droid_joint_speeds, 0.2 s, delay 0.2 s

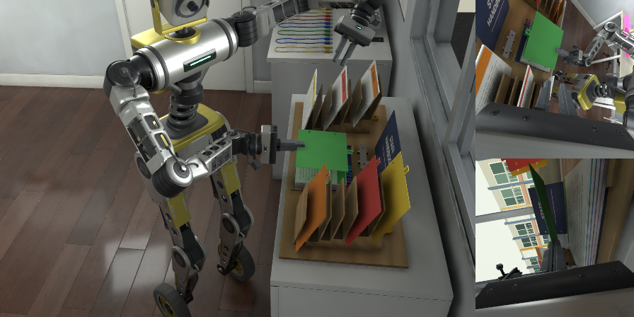R joints 56 11 -112 108 -44 -64 8, 361 156 962, 70 71 -6, 1 -9 -100, 0. L joints 96 98 -81 102 -44 96 -30, 316 378 1147, 4 -69 -72, -68 -55 49, 17. Torso joints 468. Base. Camera 1175 -779 1894, -60 51 -62, 67 74 -5

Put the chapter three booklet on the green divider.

[-0.08, -0.03, -0.05, -0.15, -0.13, 0.03, 0.11, 1.00, 0.26, 0.93, -0.36, 0.35, -0.22, -0.05, -0.74, 0.85, 0.017, 0.000, 0.000, 0.00]
